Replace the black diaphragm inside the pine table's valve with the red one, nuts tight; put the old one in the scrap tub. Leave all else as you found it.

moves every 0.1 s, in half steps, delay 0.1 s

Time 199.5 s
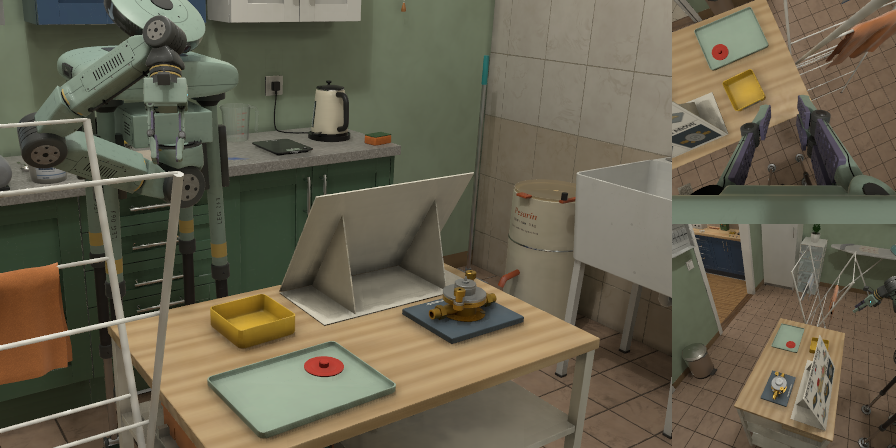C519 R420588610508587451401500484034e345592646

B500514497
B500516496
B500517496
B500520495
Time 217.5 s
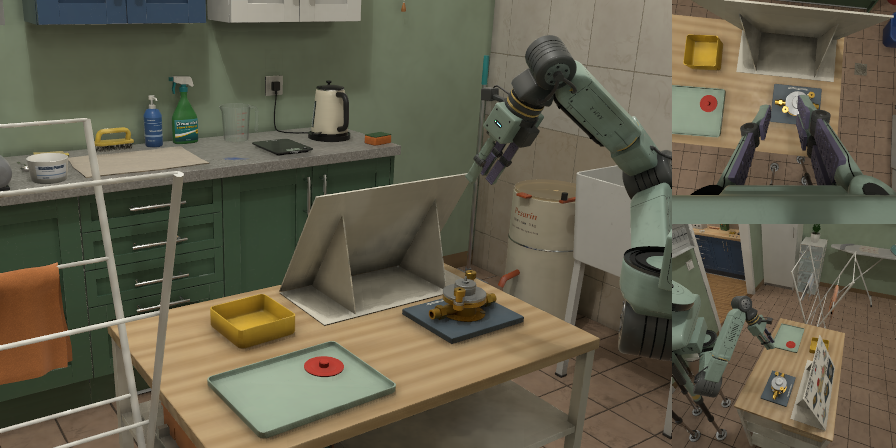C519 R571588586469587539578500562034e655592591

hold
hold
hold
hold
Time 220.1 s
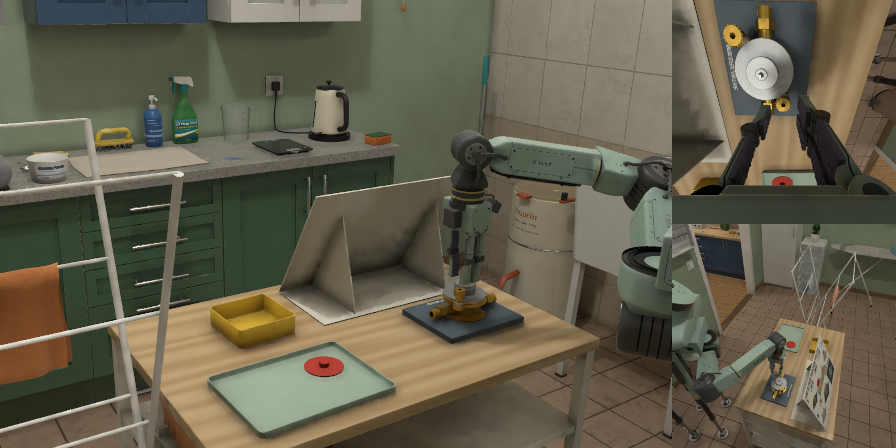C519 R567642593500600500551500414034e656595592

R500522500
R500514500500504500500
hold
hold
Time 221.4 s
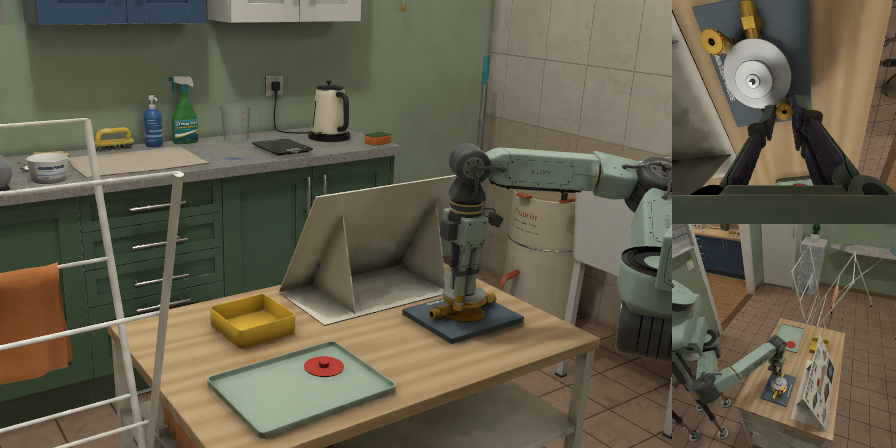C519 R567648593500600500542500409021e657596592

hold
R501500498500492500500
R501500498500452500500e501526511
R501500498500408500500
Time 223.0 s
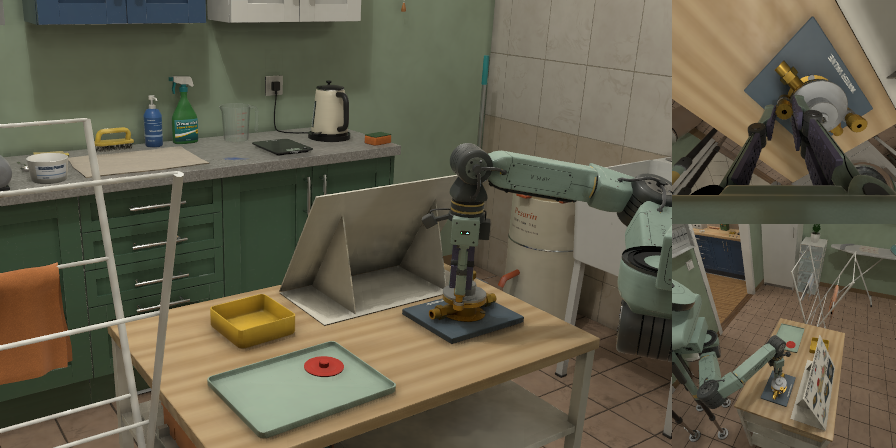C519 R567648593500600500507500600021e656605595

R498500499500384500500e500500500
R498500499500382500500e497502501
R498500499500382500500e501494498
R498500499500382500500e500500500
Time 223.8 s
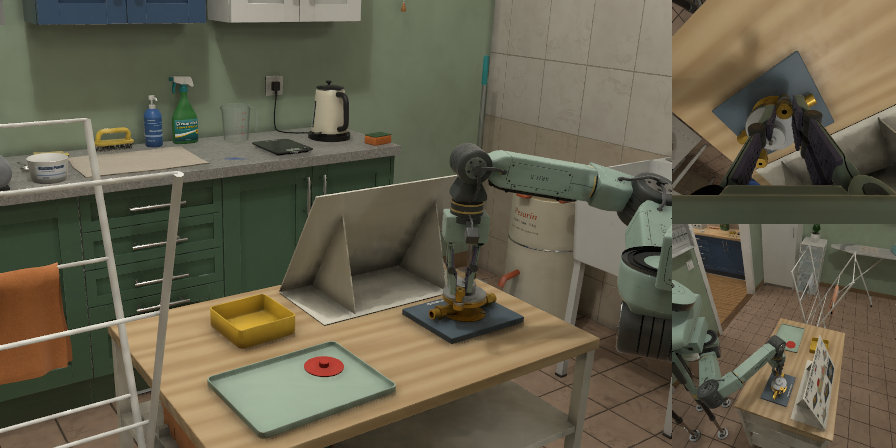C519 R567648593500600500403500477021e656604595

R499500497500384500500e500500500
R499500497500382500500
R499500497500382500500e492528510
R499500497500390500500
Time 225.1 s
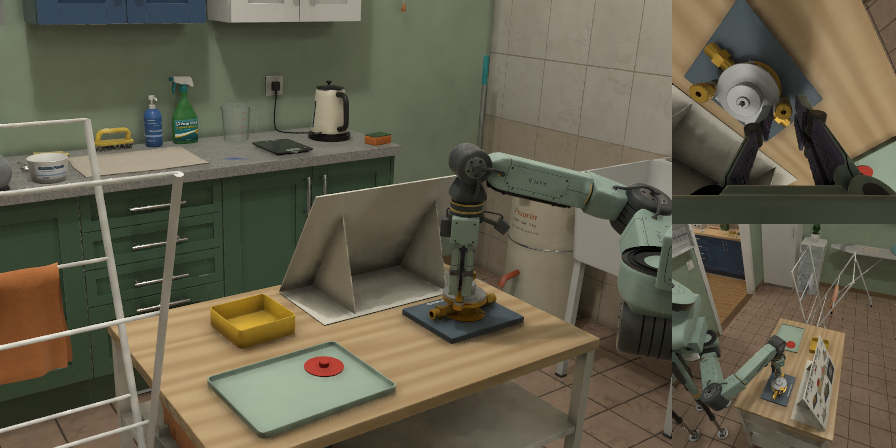C519 R567648593500600500484500401028e654610597

R500500500499574502500
R500500500499606502500
R500500500500618500500e509454484
R500500500500620500500
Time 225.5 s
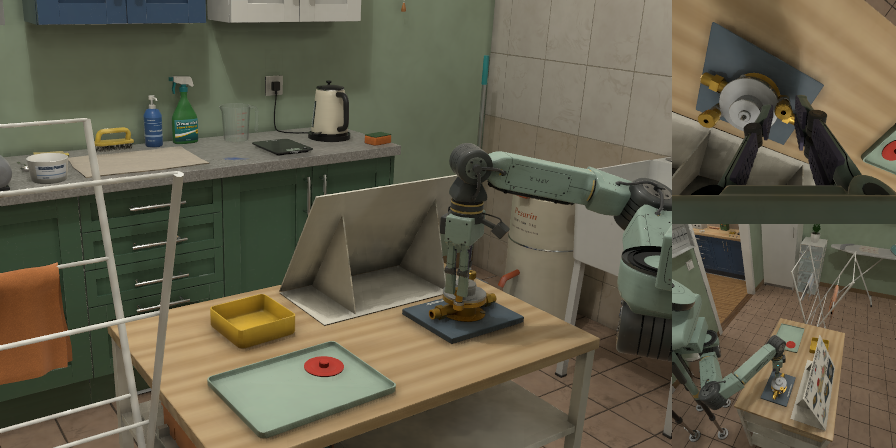C519 R567648593500600500441500419028e655606596

R500498500500622500500
R500500500499618502500
R500500500499620502500e505482491
R500500500499620502500e500502500
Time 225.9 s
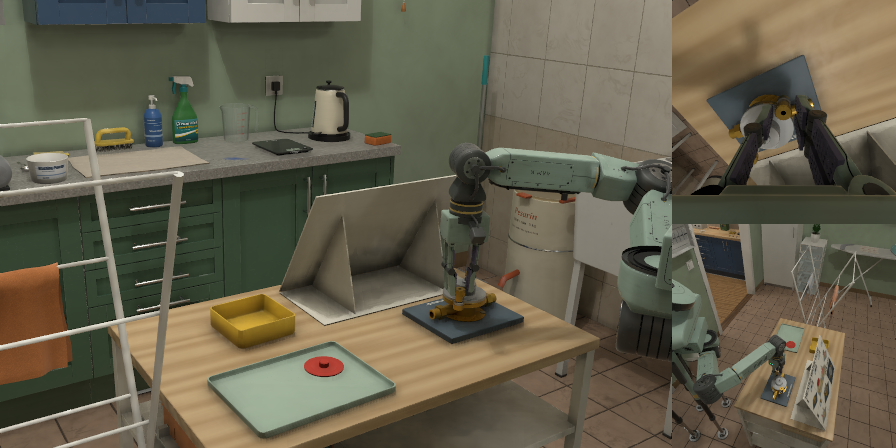C519 R567648593500600500400500494028e657596592

R500500500500620500500e500502500
R500500500500620500500e501498498
R500500500500620500500e501492496
R500500500500622500500e501504503
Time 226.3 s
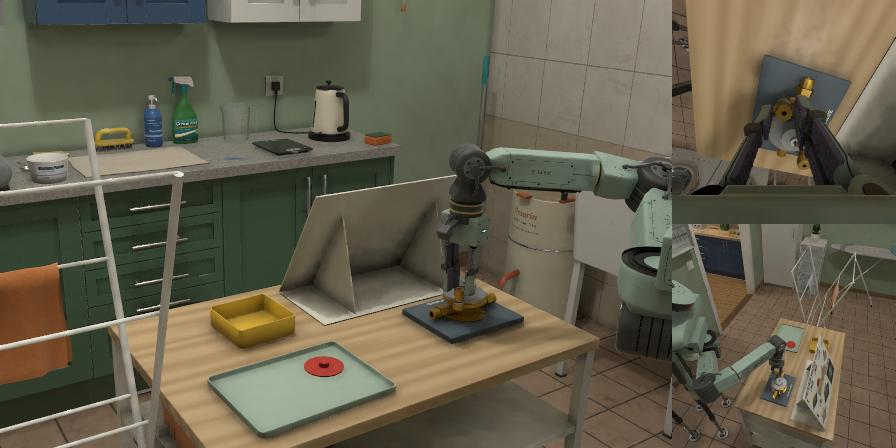C519 R567648593500600500441500581028e657595591

R500500500500622500500e502500501
R500500500500618500500e502502501
R500500500500618500500e502502501
R500500500500620500500e502504501
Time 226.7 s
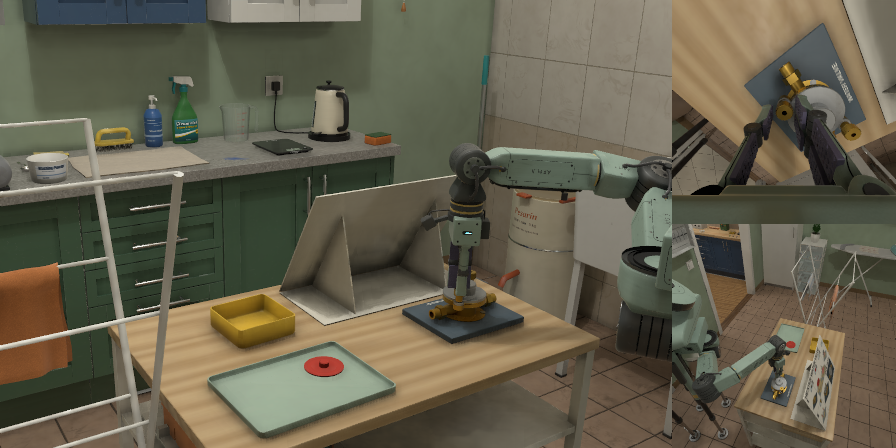C519 R567648593500600500516500599028e657596592

R500500500500620500500e501496498
R500500500500618500500e501496498
R500500500500618500500e502502501
R500500500500618500500e501496498
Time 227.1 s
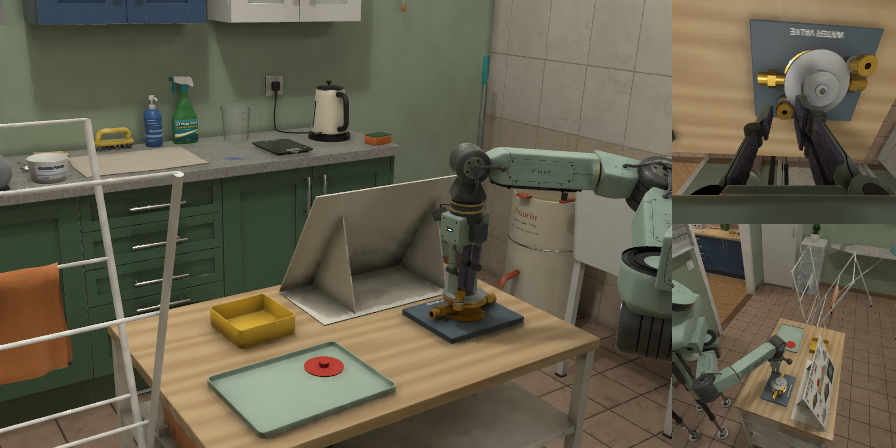C519 R567648593500600500587500550028e657595591

R500500500500620500500e499504502
R500500500500620500500e499502502
R500500500500620500500e499504502
R500500500500592500500
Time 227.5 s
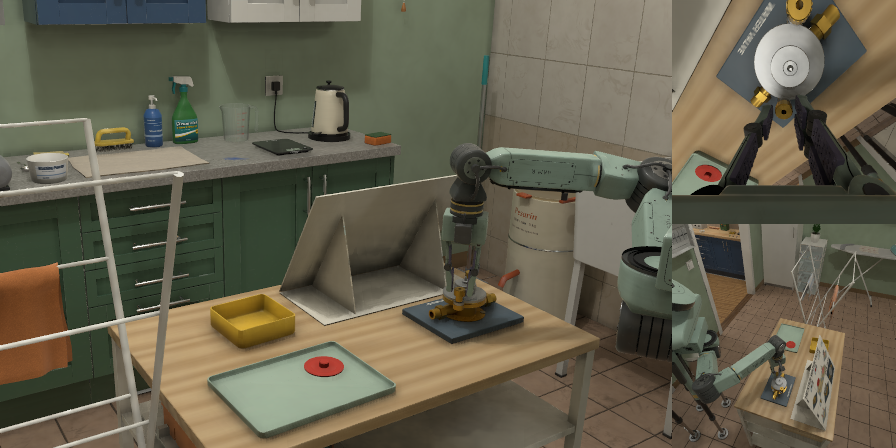C519 R567648593500600500593500464028e657596592

R500500500500544500500
Re500500500
hold
hold
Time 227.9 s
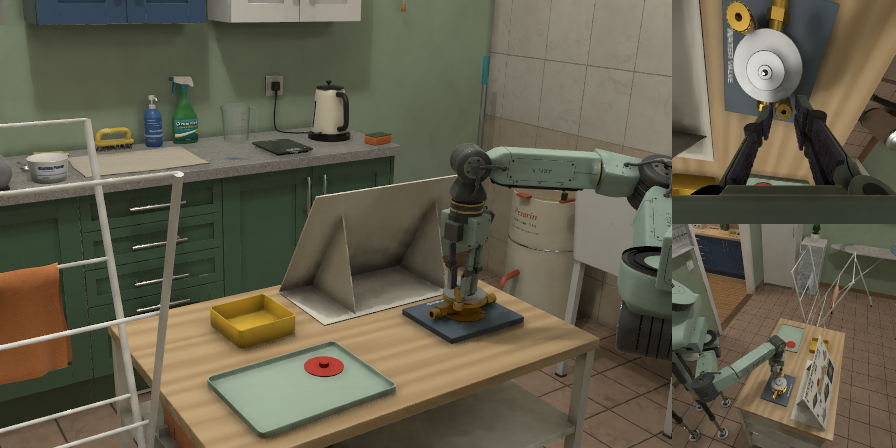C519 R567648593500600500570500429028e657595591

R500500500500500500490
hold
hold
hold
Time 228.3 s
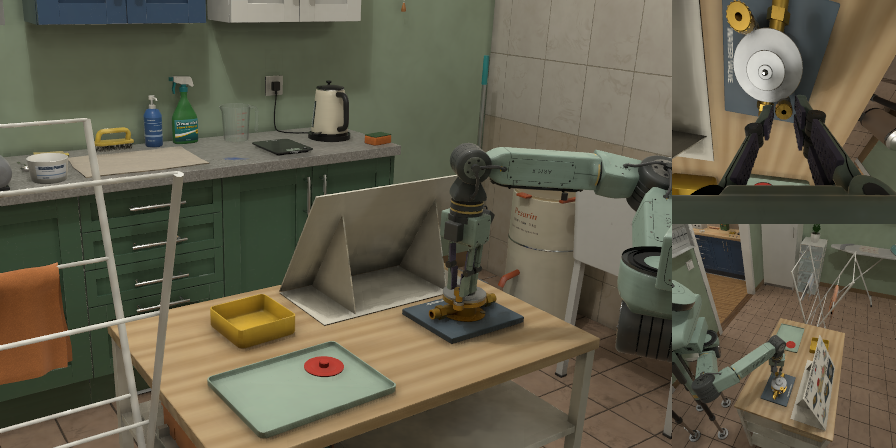C519 R567648593500600500570500429022e657595591

hold
hold
R501500498500472500495
R501500498500424500500
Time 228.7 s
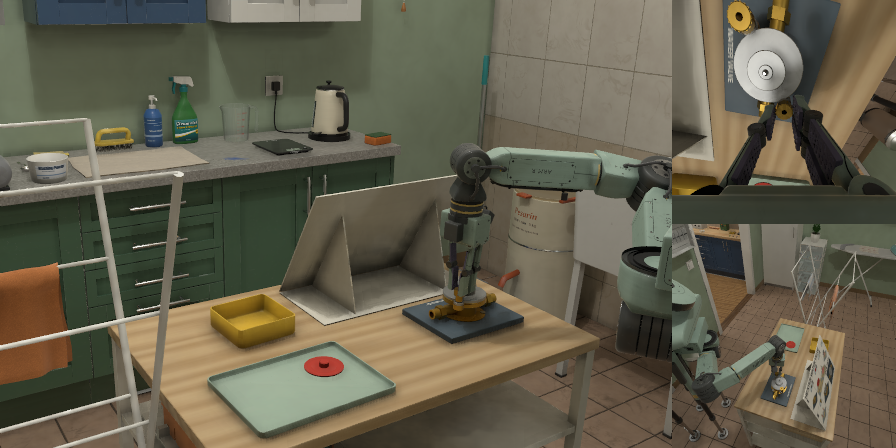C519 R567648593500600500572500431021e657595591

R501500498500392500500
R501500498500382500500
R500500500500380500500e494532513
R500500500500380500500e496518507
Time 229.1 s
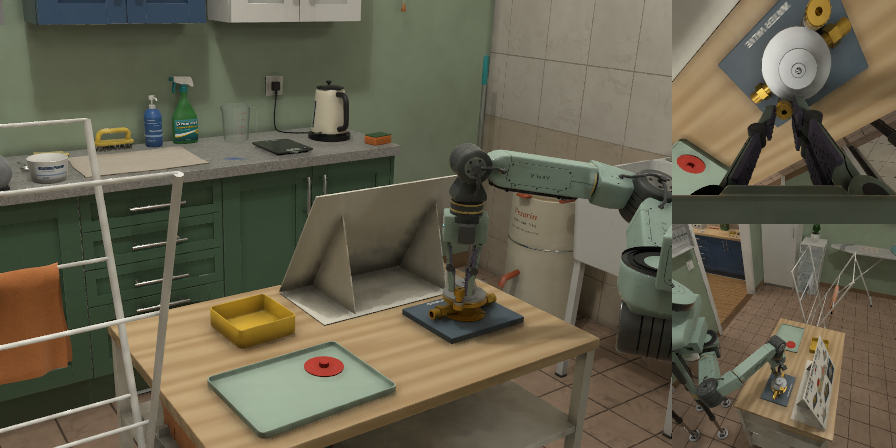C519 R567648593500600500599500513021e656604595

R500500500500380500500e500500500
R500500500500378500500e500500500
R500500500500378500500e500500500
R500500500500382500500e497502501
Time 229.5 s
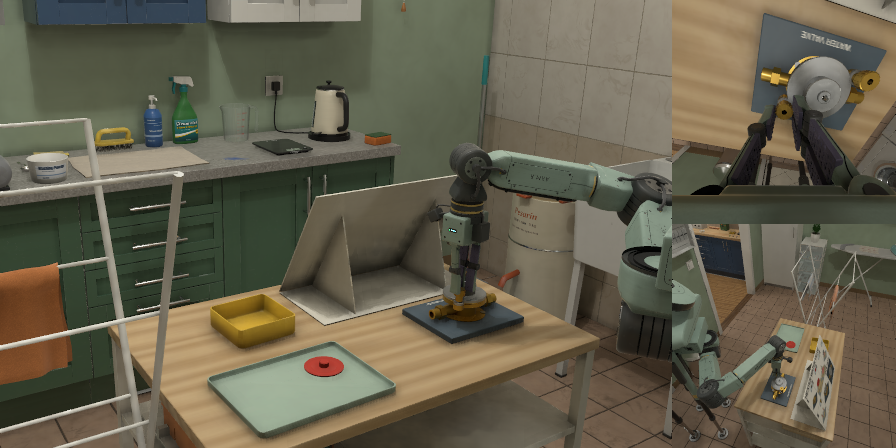C519 R567648593500600500561500579021e656604595

R500500500500380500500e500500500
R498500499500380500500e500500500
R498500499500378500500e501490496
R498500499500378500500e500500500
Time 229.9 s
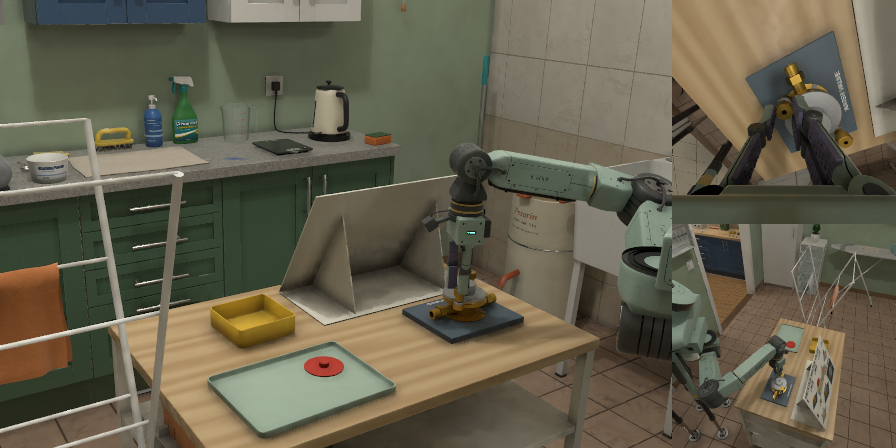C519 R567648593500600500465500594021e655604595

R498500499500382500500e500498500
R498500499500380500500e499504502
R498500499499380502500e503498499
R498500499500380500500e499506502
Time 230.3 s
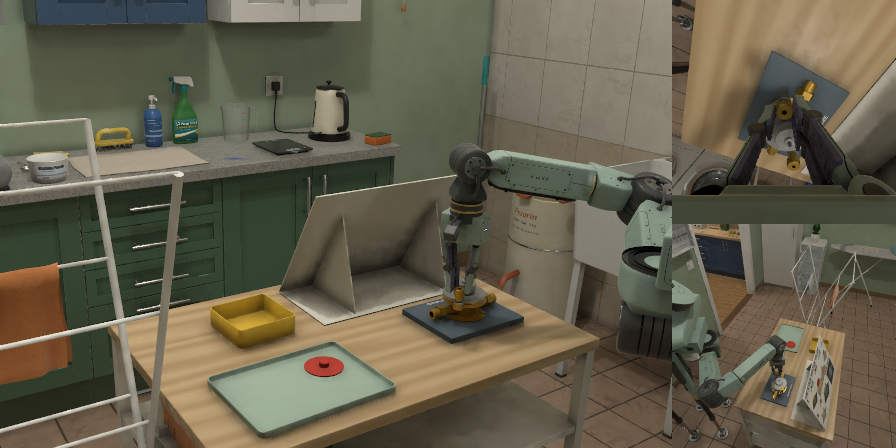C519 R567648593500600500405500532021e656604595

R499500497500380500500e500500500
R499500497498380499500e499504502
R499500497498378499500e503496499
R499500497500378500500e499504502
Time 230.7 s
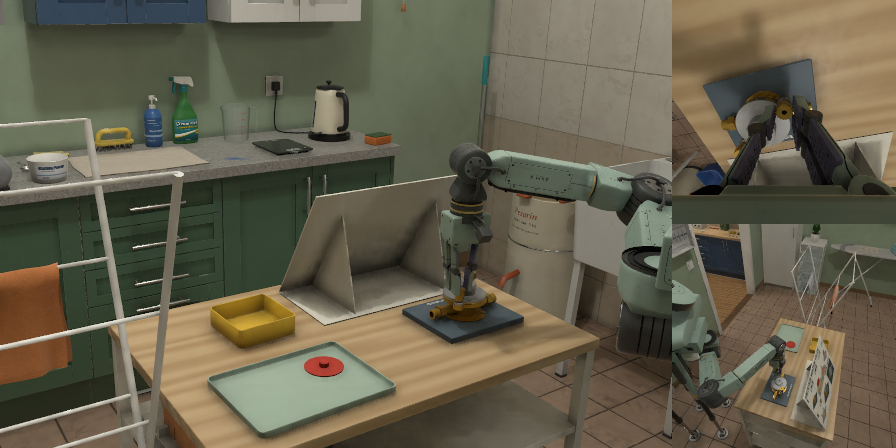C519 R567648593500600500410500455021e655604595

R499500497500380500500
R499500497498382499500
R499500497498406499500
R499500497500454500500
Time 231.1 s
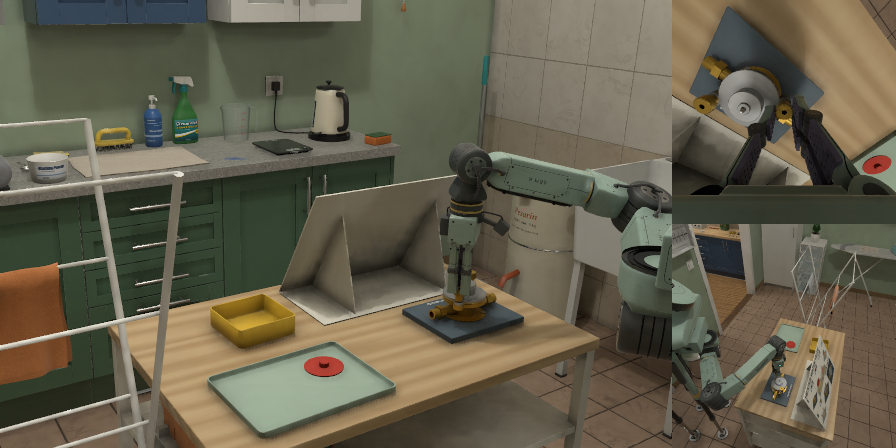C519 R567647593500600500477500403021e654609597

hold
hold
R501500498498500499510
R501500498498500499507
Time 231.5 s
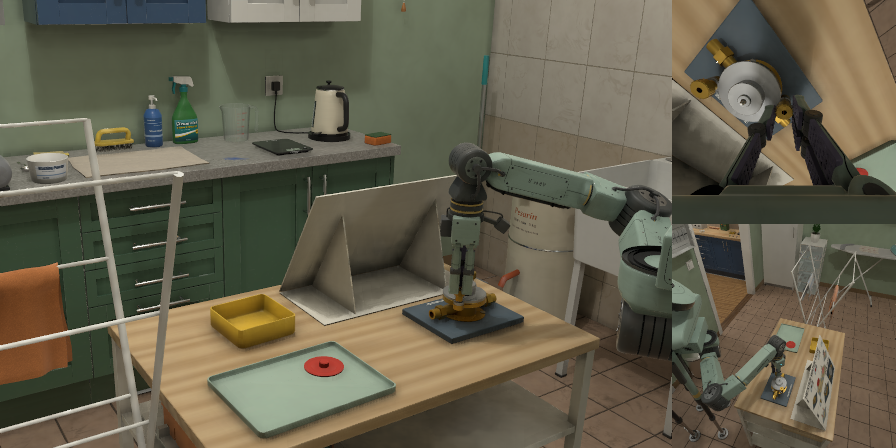C519 R567647593500600501489501401021e654611597

R501500498500502500500
R500500500
R500500500500510500500
R500500500500550500500e509478492
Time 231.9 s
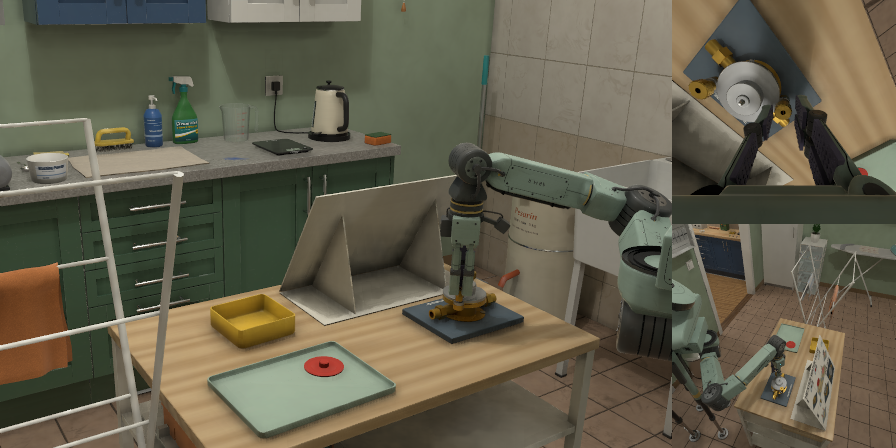C519 R567647593500600500487500401028e653611597

R500500500500594500500
R500500500500614500500
R500500500500618500500
R499500502500620500500e511452480
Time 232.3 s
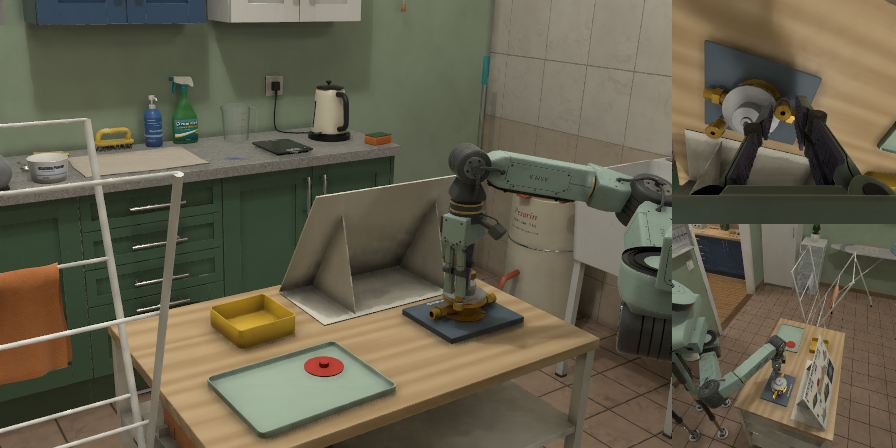C519 R567648593501600500427500432028e655605595

R500500500499620502500
R500498500501620503500e504474489
R502498501500618500500e504488495
R500500500500618500500e501496498
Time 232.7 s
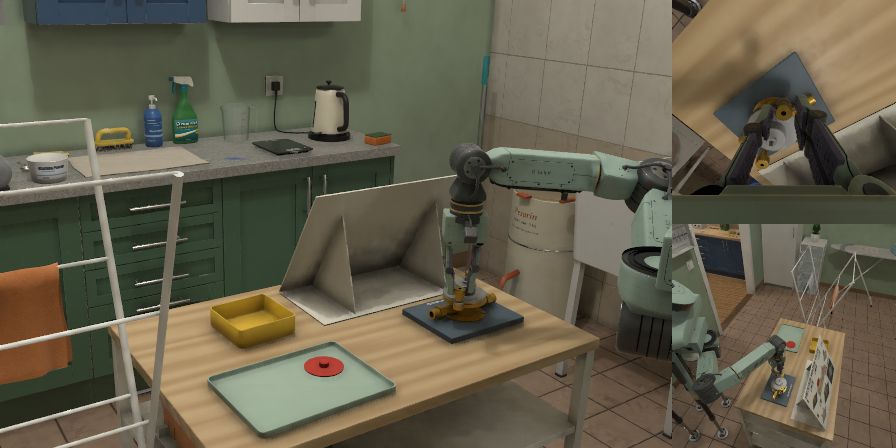C519 R567647593500600500403500525028e657596592

R500500500500620500500e501494496
R500500500500618500500e499504502
R500500500500622500500e502502501
R500502500500622500500e502502501
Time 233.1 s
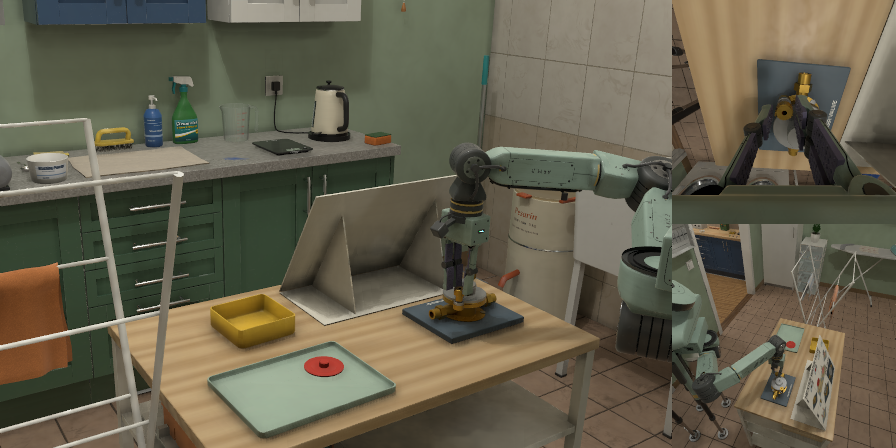C519 R567648593500600500449500586028e657596591

R500500500500620500500e501504503
R500500500500620500500e502500501
R500500500500620500500e499504502
R500500500500620500500e501498498
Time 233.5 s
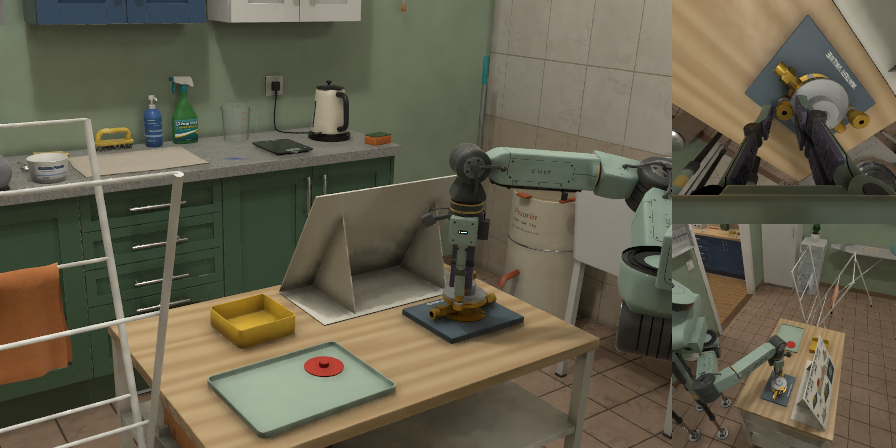C519 R567648593500600500546500589028e657596592

R500500500502620501500e500502500
R500500500500620500500e501496498
R500500500500620500500e500498500
R500500500500618500500e500500500
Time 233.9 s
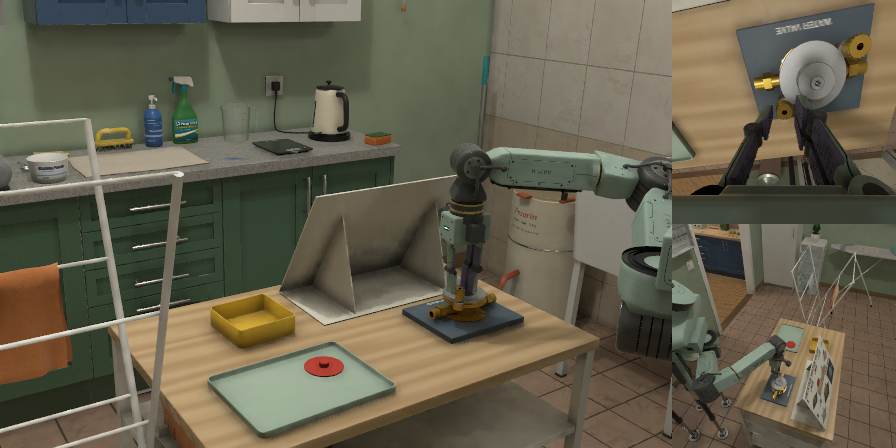C519 R567648593500600500595500530028e657596592

R500500500500612500500e499504502
R500500500500572500500
R500500500500524500500
R500500500500504500500
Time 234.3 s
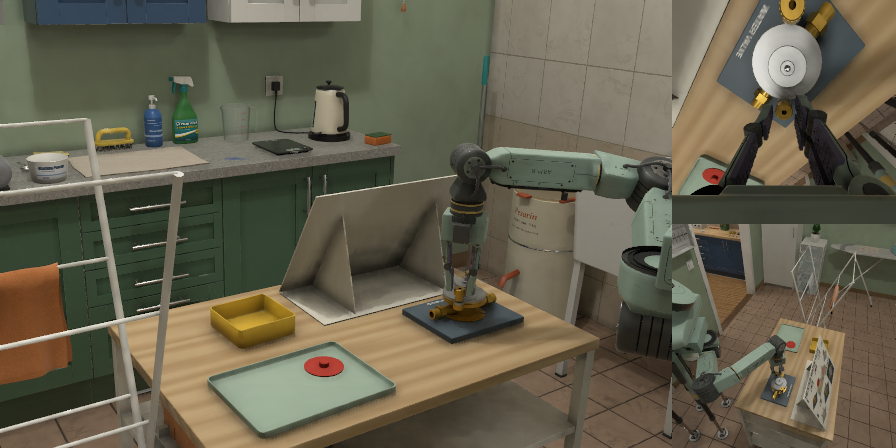C519 R567648593500600500594500467028e657596592

R500500500
hold
R500500500500500500489
hold
hold
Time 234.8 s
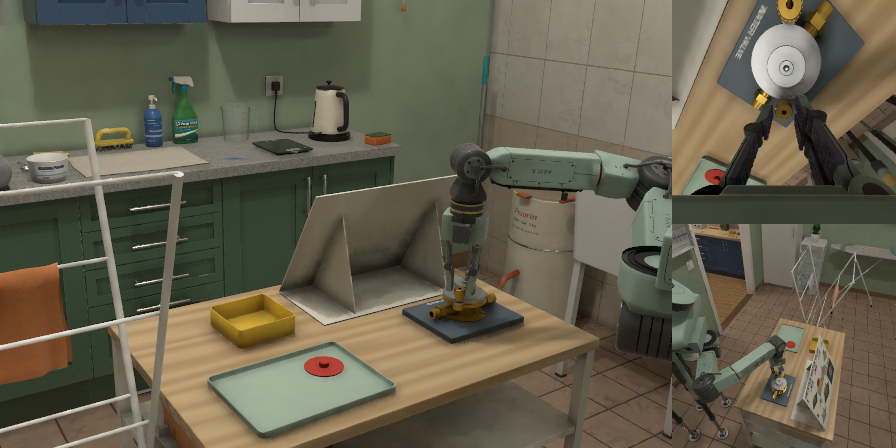C519 R567648593500600500594500466023e657595591

hold
hold
hold
R500500500500490500500
R500500500500450500500
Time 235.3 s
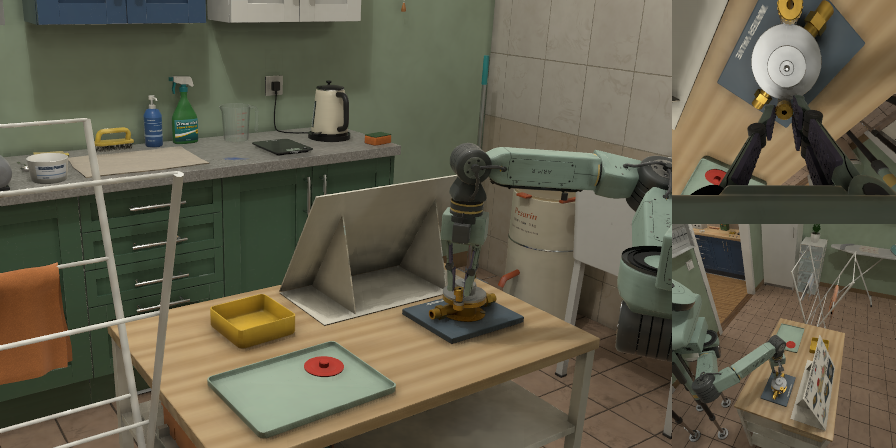C519 R567648593500600500594500466021e657595591

R500500500500406500500
R500500500500386500500
R500500500500382500500
R500500500500380500500e496518507
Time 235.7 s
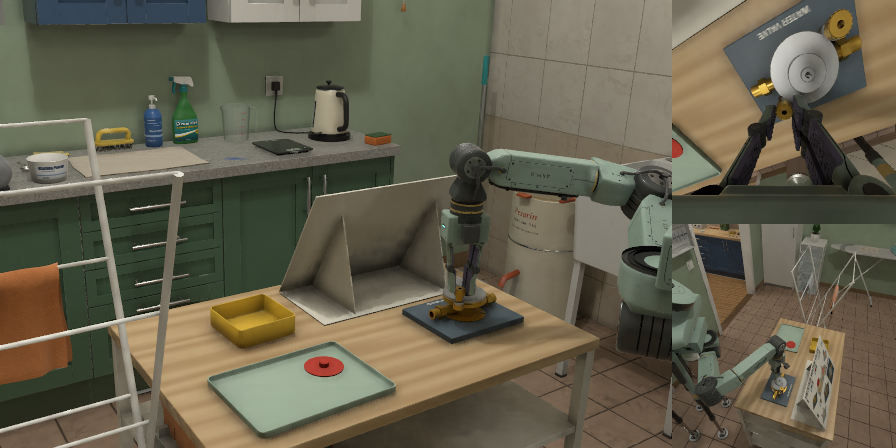C519 R567648593500600500597500524021e656602594

R500500500500380500500e497504501
R500500500500378500500e503498499
R500500500500380500500e500502500
R500500500500382500500e500500500
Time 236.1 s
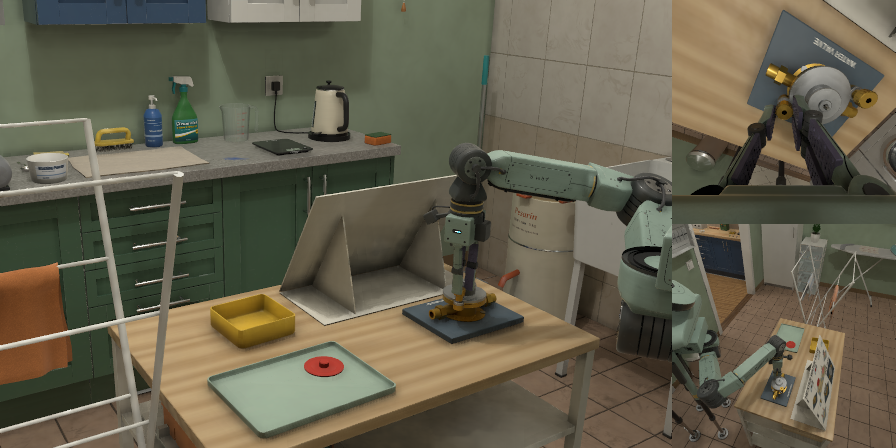C519 R567648593500600500541500591021e655604595

R498500499500380500500e499504502
R498500499500378500500e503496499
R498500499500378500500e500500500
R498500499500380500500e500500500
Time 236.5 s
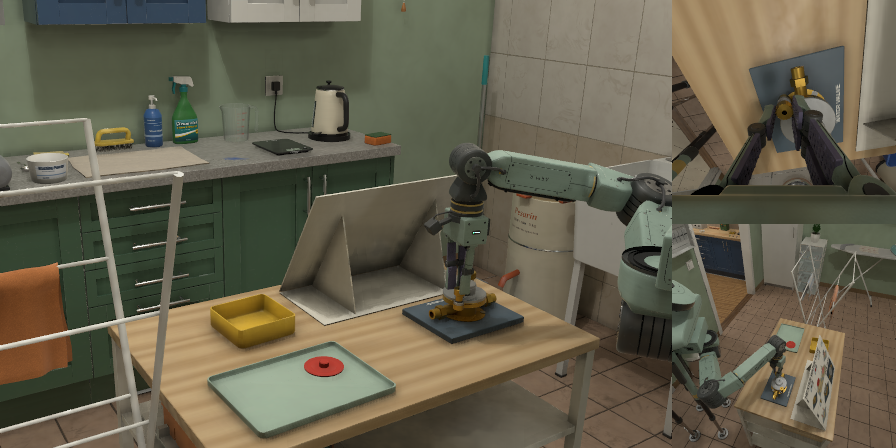C519 R567648593500600500446500584021e655604595

R498500499498378499500e499504502
R498500499498380499500e500500500
R498500499500380500500e500500500
R498500499499378502500e503498499
